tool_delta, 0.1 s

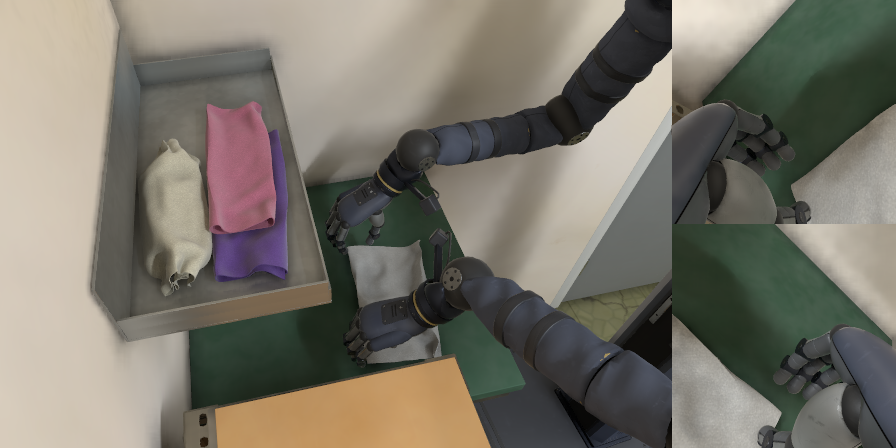R 36 770 601, -3 100 -1, -95 -3 -32, 38, tips 15 20 124, 21 74 125, 4 73 126, -12 74 122, -28 75 109. L 64 771 393, -4 100 -1, 100 4 2, 37, tips 15 -21 124, 21 -72 125, 4 -73 125, -13 -73 122, -28 -75 110. Camera 818, 0 76 64, 100 1 0

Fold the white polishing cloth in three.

R500503503500500500501t500501500i500499500m500499500r500499500l500500500 L500497502500500500501t500500500i500500500m500500500r500500500l500500500
